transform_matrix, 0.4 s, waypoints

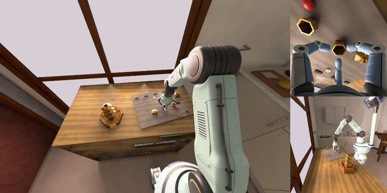R 488 -11 37, 0 0 -100, -33 94 0, 45, tips 0 -31 132, 27 15 132, -26 15 132. Base. Head -6 50. Camera 46 202 715, 64 -7 -77, -11 -99 0
matrix: -0.942 -0.335 0.003 0.488 -0.335 0.942 0.003 -0.011 -0.003 0.002 -1.000 0.037; gripper: 0.045; thumb: 0.000 -0.031 0.132; index: 0.027 0.015 0.132; middle: -0.026 0.015 0.132
base: 0.000 0.000 0.000
head: -0.106 0.872

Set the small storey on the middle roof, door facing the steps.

matrix: -0.943 -0.333 0.003 0.487 -0.333 0.943 -0.001 -0.011 -0.003 -0.002 -1.000 0.021; gripper: 0.046; index: 0.027 0.016 0.132
head: -0.110 0.872
